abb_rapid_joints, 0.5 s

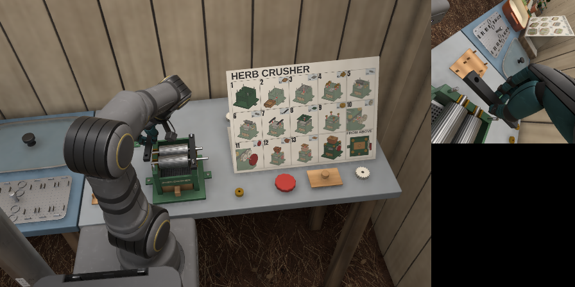R joints 27 -10 8 132 43 63 -126, 353 9 172, 19 -7 -98, 14 99 -4, 11, tips 13 24 104, 18 47 106, 4 49 105. Torso joints 532. Base. Camera -371 -164 956, 66 0 -75, -6 -100 -5
MoveAbsJ [26.6,-10.4,7.7,131.8,43.1,63.1,-126.5], vmax, fine, tool0;
g_MoveTo 11.1;
Set_thumb [12.7,24.4,104.5];
Set_index [18.1,47.2,106.0];
Set_middle [3.7,48.9,105.2];
Set_torso [531.6];
Set_base [0.0,0.0,0.0];

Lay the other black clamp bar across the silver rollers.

MoveAbsJ [26.8,-4.8,5.1,129.2,42.1,69.0,-136.9], vmax, fine, tool0;
g_MoveTo 0.0;
Set_thumb [14.8,41.8,99.0];
Set_index [16.8,34.2,100.8];
Set_middle [3.8,43.9,103.1];
Set_base [0.0,-0.1,0.0];
